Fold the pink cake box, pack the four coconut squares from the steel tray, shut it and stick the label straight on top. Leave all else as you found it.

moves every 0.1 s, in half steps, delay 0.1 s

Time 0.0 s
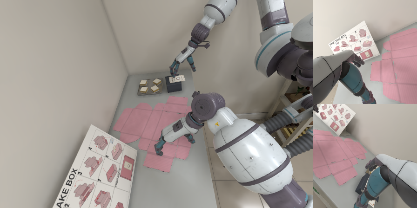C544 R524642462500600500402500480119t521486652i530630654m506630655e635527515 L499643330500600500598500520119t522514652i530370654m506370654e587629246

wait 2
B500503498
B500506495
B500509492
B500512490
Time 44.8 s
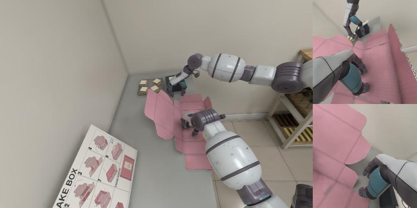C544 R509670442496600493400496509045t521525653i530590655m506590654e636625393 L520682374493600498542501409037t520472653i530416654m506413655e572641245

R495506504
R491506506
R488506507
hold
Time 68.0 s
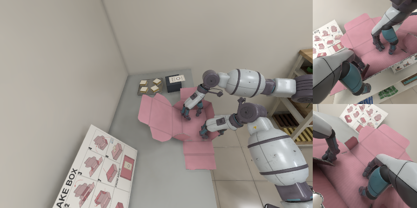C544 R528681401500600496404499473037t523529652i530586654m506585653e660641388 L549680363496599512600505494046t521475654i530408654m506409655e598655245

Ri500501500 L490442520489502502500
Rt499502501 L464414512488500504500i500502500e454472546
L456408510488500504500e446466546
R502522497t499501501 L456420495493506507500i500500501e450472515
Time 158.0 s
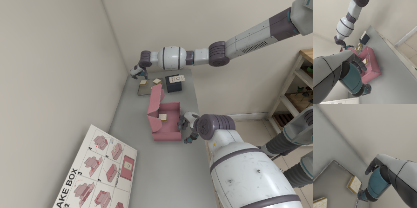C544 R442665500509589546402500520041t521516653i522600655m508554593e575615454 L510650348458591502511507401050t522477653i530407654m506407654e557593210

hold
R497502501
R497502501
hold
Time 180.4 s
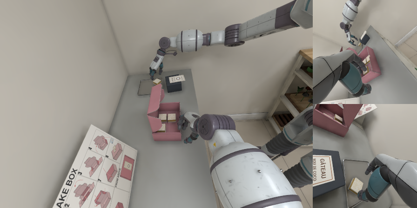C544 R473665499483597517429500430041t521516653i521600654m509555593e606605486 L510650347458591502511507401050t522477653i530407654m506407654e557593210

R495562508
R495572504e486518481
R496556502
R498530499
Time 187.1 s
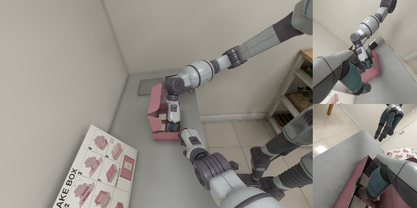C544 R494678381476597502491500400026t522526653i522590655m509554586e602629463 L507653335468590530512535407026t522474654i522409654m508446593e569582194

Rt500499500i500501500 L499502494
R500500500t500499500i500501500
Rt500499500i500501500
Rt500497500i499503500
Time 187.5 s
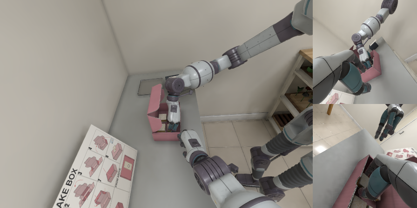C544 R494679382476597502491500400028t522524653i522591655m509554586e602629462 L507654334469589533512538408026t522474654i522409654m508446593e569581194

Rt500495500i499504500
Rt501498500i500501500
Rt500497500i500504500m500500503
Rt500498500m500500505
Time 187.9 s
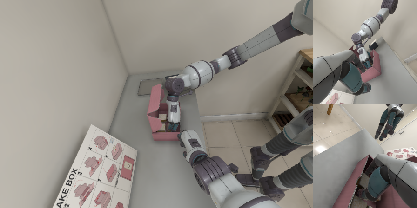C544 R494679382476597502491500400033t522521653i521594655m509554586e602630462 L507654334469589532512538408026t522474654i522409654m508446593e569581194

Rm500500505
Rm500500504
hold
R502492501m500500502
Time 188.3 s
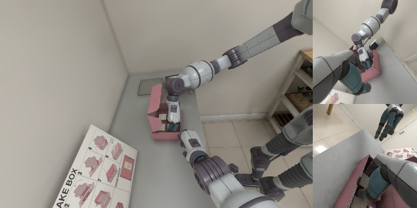C544 R494679382476597502491500400036t522519653i521598655m509554592e602630462 L507654334469589532512538408026t522474654i522409654m508446593e569581194

R503458502
R507422504
R513406509500504500500
R520408510498508499500t500498500i500502499
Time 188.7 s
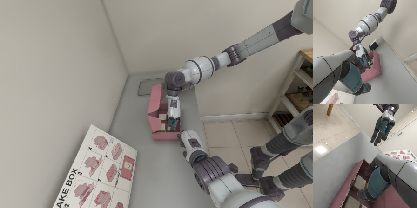C544 R495670382475597502491500400037t522519653i521598655m509554593e602627465 L507654334469589533512538408026t522474654i522409654m508446593e569581194

R523414512497514498500t500494500i500505499
R526422512493522496500i500505500
R526432512492530495500
R523444508493530496500
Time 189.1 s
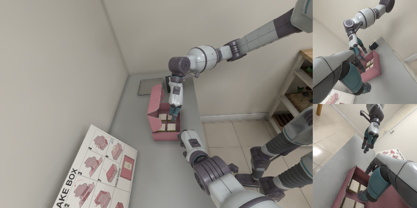C544 R501650385477597502477497403044t522514653i521603654m509554593e604622471 L507654334469589533512538408026t522474654i522409654m508446593e569581194

R513468506497518498500
R503490502498506499500
hold
R498500499
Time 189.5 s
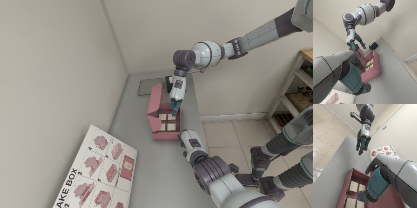C544 R504644386479598502466495406045t522513653i521603655m509554593e607621474 L507654334469589532512538408026t522474654i522409654m508446593e569581194

hold
Rt500496501i501505501m499500506
Rt500488501i503514501m498507528
Rt500480500i506520500m497537553
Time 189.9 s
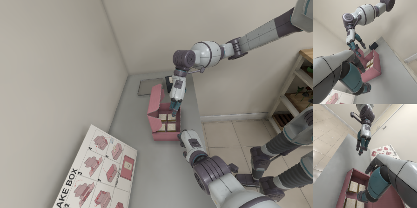C544 R503644386479598502466495406049t522511654i522607655m508554597e607621474 L507654334469589532512538408026t522474654i522409654m508446593e569581194

Rt500479498i505516499m500565552
Rt500485498i502507499m502564532
Ri502505499m498538508
Rm499519500
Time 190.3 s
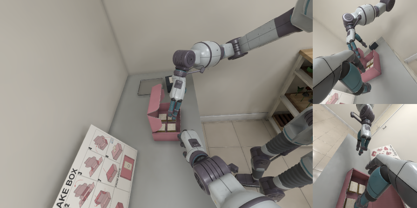C544 R503644386479598502466495406110t521489652i528626655m507611655e607621474 L507654334469589532512538408026t522474654i522409654m508446593e569581194

hold
R500490500499502497500t500502501i501498501m499497500 L501500503
R502454501497512486500t500505502i500495501 L499502513
R503418499496520476500t500508501i500492500m500490500 L498502522
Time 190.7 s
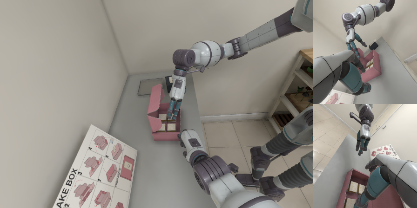C544 R504642386482598502464495407119t521487652i530627655m506625655e607621474 L507654334469589532512538408026t522474654i522409654m508446593e569581194

R500410500496524473500t500510501i500490500m500491500 L495502526
R493420500496528476500t500510500i500491499m500496500 L494504527
R484432502497530479500t500504500i500497500m500495500 L495506526
R477442502500532481500t500504500i500497500m500495500 L497502527
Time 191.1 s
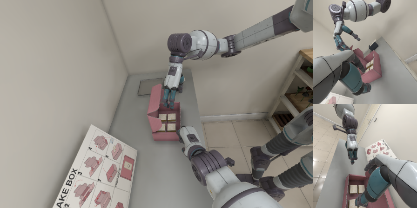C544 R504624386499600501447500415095t522500653i530614655m506616655e597615473 L506655340469589532512537408026t522474654i522409654m508446593e567585197

R473452502503534485500t500504500i500496500 L496504524
R470458502503536488500i500496500m500495500 L498506522
R469462504503536488500t500504500i500496500m500496500 L497506519
R468466501502536489500t500504500 L497506519
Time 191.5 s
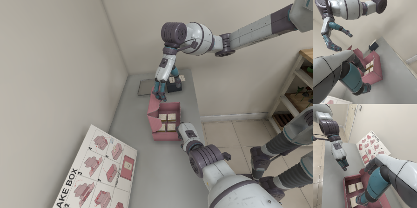C544 R498614386512599500427509432087t522504653i530610655m506610655e587611470 L505656345469589532512537408026t522474654i522409654m508446593e565590201

R466476502504536491500t499500500i501500500m500500499 L497508519
R465486503505536492500t500507500i500496500m500497499 L497508519
R464496501508536495500t500501500i500499500m500498500 L496508517
R464506501509536497500t500504500i500496500m500497501 L499510513
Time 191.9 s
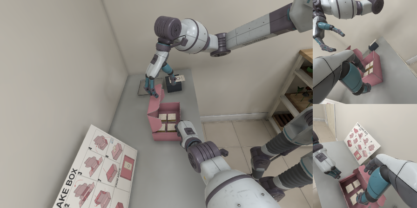C544 R491609387519598498412516455079t521508653i530607655m506607654e578607466 L505658349469589532512538408026t522474654i522409654m508446593e563593204

R461512501508536498500t500505500i500496500m500498500 L499512509
R461512501508536498500t501516499i500489499m500495499 L498512506
R462514499509536497500t500501500i500499500m500497500 L500514504
R461512501509536497500t499500500i500499500m500496500 L500516504
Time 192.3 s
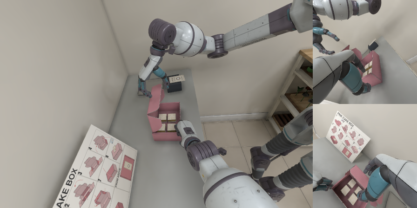C544 R483611387522598498404521482063t522518653i530600654m506603654e573606461 L504660351469589532512538408026t522474654i522409654m508446593e562596206

R461514501509536497500t499497500 L500516504
R466512502508532498500 L500514504
R481508500504520500500
hold
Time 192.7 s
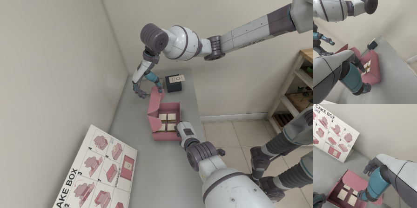C544 R475613387524597497403524508065t521515653i530601655m506601654e566605454 L504663352469589532512538408026t522474654i522409654m508446593e562598208

R502502501
L502500501
hold
hold
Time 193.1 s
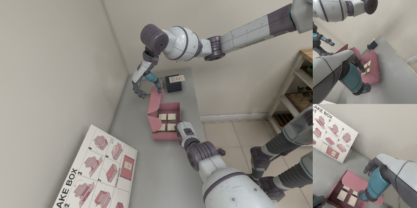C544 R475614387524597498403524509065t521515653i530601655m506601654e566605454 L504663352469589532512538408026t522474654i522409654m508446593e563598208

hold
L498500499
hold
hold
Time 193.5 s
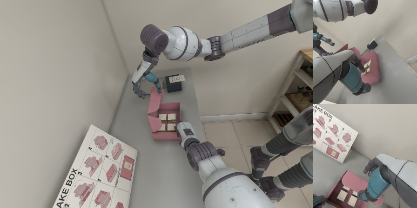C544 R475614387524597498403524509065t521515653i530601655m506601654e566605454 L504663352469589532512538408026t522474654i522409654m508446593e562598208

R500502500501500498500 L500502500
R497520501500500493500t500504500i500496500m500497500 L500506500
R494540501499500487500i500497500m500499500 L498512499
R493550503498500484500t501516498i500490499m500495499 L498516499
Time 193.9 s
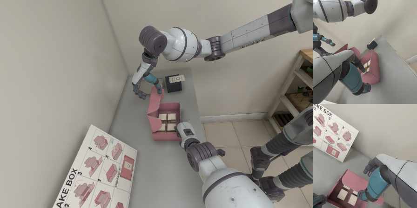C544 R475617388527596498404527509062t521517653i530599655m506599654e566605453 L504664352469589532512538408026t522474654i522409654m508446593e562598208

R493546503498500484500t500501500i500498500m500498500 L497514498
R493546503498500484500t500501500i500497500m500496500 L498514499
R496546502499500487500t500500501i500497501m500496501 L499512497
R506534502501500503500 L499514497
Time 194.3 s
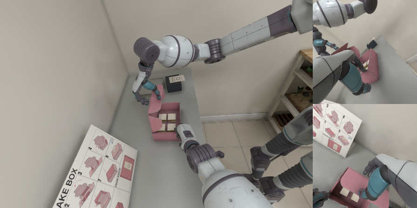C544 R474626388537593496408538508053t522522653i530595654m506596654e565607450 L504667352469589533512538408026t522474654i522409654m508446593e562599208

R517518499503500518500i500497500m500496500e534518529 Li500502501
R524510499503500525500t500506499i500496499m500498499 Li500503501
R524510499503500528500 Li500504501
R523512501503500528500t500506499i500496499m500499500 Li500504500
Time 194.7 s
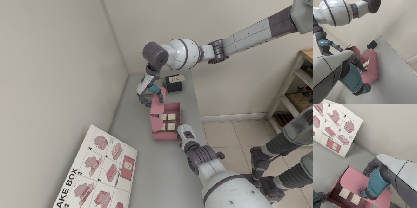C544 R477631388529596497405529509047t522524653i530591655m506592654e571611454 L504667352469589534512539409027t522474654i521407655m508446593e563599208

R524512499502500527500
R527518498501500524500
R530524498501500524500t500504500i500497500m500499500 Li501504499
R533526497501500524500 Li501505499
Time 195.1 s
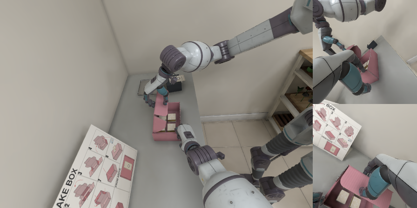C544 R483634387507600499401507509042t521527653i530589654m506591654e581616460 L504667352469589534512539409027t522474654i522408655m508446593e563599208

R534526498502500523500i500497500m500499500
R533530497502500523500t500504500i500496500m500498500
R532532499503500525500
R532534499503500525500t500504499 Li501506500
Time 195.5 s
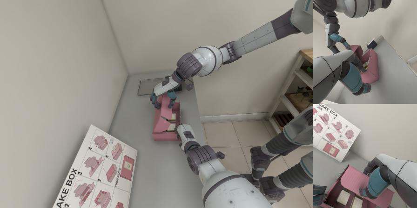C544 R489639387489599501401489509040t521528653i530588654m506589654e594622465 L504667352469589534512539409027t522474654i522408655m508446593e563599208

R532536499503500525500
R533546497503500525500e570522517
R533556497503500528500e578524512
R527560498502500530500e579528506
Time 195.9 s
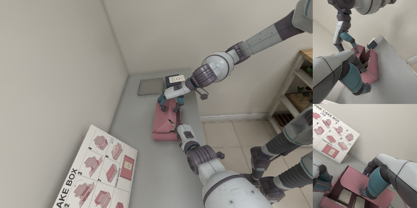C544 R496647386470595503405470509040t521528653i530587654m506589654e608627469 L504667352468589534512539409027t522474654i522408655m508446593e563599208

R523556498503500528500 Li501506499
R517546499503500521500
R511536498501500513500
R507526500499500502500m500501500 Li501506499
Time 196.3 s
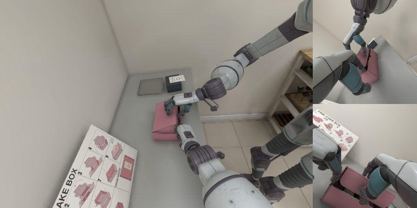C544 R500656386453588505412453508040t521527653i530587654m506588654e623633469 L504667352468589534512539409026t522474654i522409655m508446593e563599208

R506520499498500492500t500504500i500499500
R504512498499500480500t500501500m500499500
R507508497498500473500t500499500i500501500m500499500
R508502495498500470500m500499500
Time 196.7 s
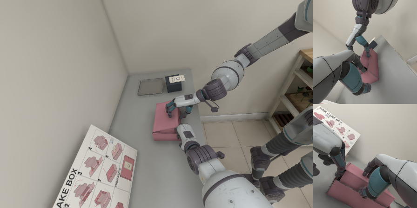C544 R502659386460592504409460509042t521527653i530587655m506590654e624633469 L504667352468589534512539409026t522474654i522409654m508446593e563599208

R513504494498500470500i500499500e465486503 L499508497i501506500
R520512494498498477500i500499500e481488504 L503490488
R528522497498500484500t500498500i500501500m500499499e502496504 L509470479
R528528497t500495500i500506500m500504499e515504503 L512454477i500502500
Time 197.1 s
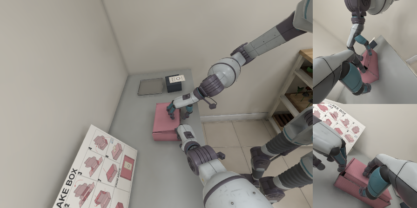C544 R506661384476597502403476509043t521527653i530588655m506591655e618631469 L504666351469589533512538408025t522474654i522412655m508446593e563598207

R521532497t500491500i500512499m500509499 L514454478i499496500
R510526499t500489500i500515499m500512500 L507474485i499495500
R502510501t500491500i500514499
Ri500507500m500507501
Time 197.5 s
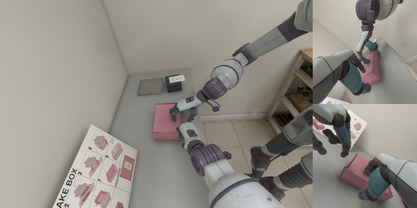C544 R510666384479598502403479510065t521517653i530603654m506601653e621632469 L506657346468589533512538408026t522474654i522410655m508446593e565593202

Ri500499500
Ri500496501
Re516520482
Rm500501501e534540462
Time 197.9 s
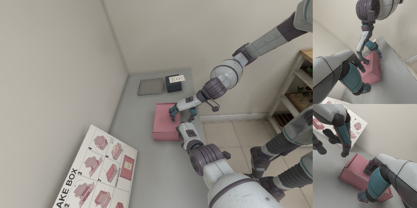C544 R510666384479598502403479509071t521513653i530604654m506605654e621632469 L506658347469589532512538408026t522474654i522409655m508446593e565592202

R501502498i500499500m500499500e540548452
Rm500498500e542550446
Re541550441
Rm500498500e540548438
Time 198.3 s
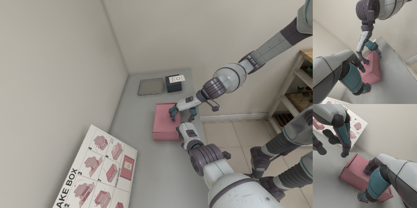C544 R510666384479598502403479509071t521513653i530603655m506605654e629641460 L506658347469589532512538408026t522474654i522409655m508446593e565592202

Re538546434
Rm500498500e538542429
Rm500497500e536540426
Re534538422
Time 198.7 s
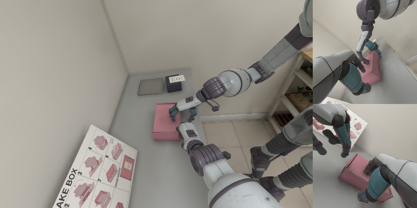C544 R510666384479598502403479509070t521513653i530603655m506604654e637651446 L506658347469589533512538408026t522474654i522409655m508446593e565592202

R500502500m500499500e531536418
Re529532414
Re527528413
Re525524414
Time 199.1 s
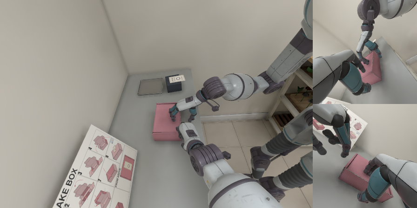C544 R510666384479598502403479509070t521513653i530603655m506603654e644658429 L506658347469589533512538408026t522474654i522409655m508446593e565592202

Rm499500500e515516440
hold
L500500500
hold
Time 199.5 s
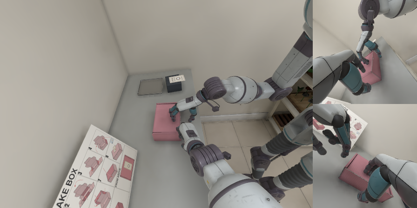C544 R510667384479598502403479509070t521513653i530603655m505603654e648662417 L506658346469589533512538408026t522474654i522409655m508446593e565593202

hold
R503470509499500502500 L496494500498502499500t500498500
R509440523500498504500t500502500i500498500m500498500 L492486502t500495499i500504500
R517440544499498509500t501503500m501499500 L489482502498502499500
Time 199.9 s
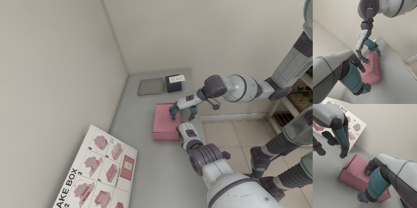C544 R511662385478597502403477509070t521513653i530603655m505603654e648662417 L505656346469590532511537408025t522473654i522410655m508446593e564592202

R527462565500496512500t501510500i500494500m501497500 L492488502497502498500t500495500i501506500e481476504
R536478585498496518500t500503500i500498500 L487486501496502500500
R541488598498496522500t500504500i500497500 L483486504496504500500t500497500i501504500
R546496606499494523500t500513498i500490499m500494499 L482490503497504498500t499496500i500504500
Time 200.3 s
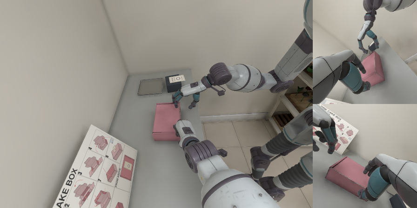C544 R516654401467594501406467507060t522519653i530599655m506600654e656658429 L503653347470590531510535407017t522468653i523415655m508446593e561587203

R545496607499494523500t500502500i500497500m500497500 L480490501497502498500t500496500i500504500
R543496606499494523500i500498500m500496500 L479492503494504498500t500496500i500504500
R543496606499496523500t500500501i500498500m500499500 L476494504494504498500t500496500i500504500
R543498606499496523500t500499500i500499500m500499500 L472492503494504498500t500496500i501504500
